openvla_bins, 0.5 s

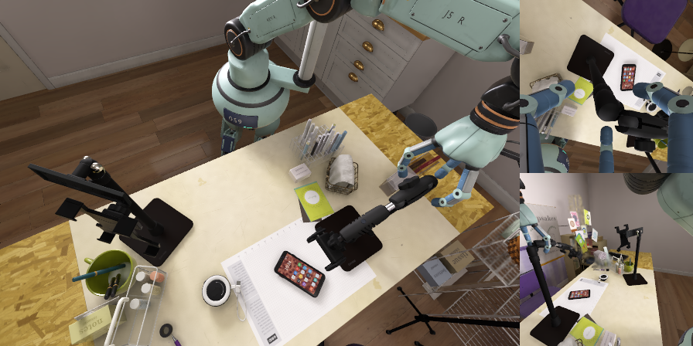R 343 18 489, -12 65 75, -85 33 -41, 79, tips 0 -52 147, 39 23 147, -39 23 147. Camera 827, 7 -50 -87

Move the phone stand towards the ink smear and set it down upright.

125 147 161 133 125 132 100 128 135 128 128 127 128 128 127 128
